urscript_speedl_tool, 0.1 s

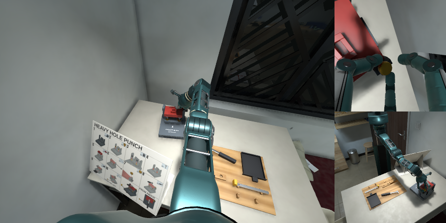R 110 586 634, 3 83 56, 89 -28 37, 33, tips 0 -24 152, 21 12 152, -22 13 153. Base. Head 34 46. Camera 742, 0 71 70, 100 0 0

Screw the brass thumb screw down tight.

speedl(in_tool([-0.005, -0.004, 0.009, -0.03, -0.02, 0.06]), a=5)
rq_move(209)
set_thumb([0.000, 0.045, 0.008])
set_index([-0.043, -0.023, -0.001])
set_middle([0.049, -0.029, -0.010])
set_base([0.000, 0.000, 0.00])
set_head([0.00, 0.00])
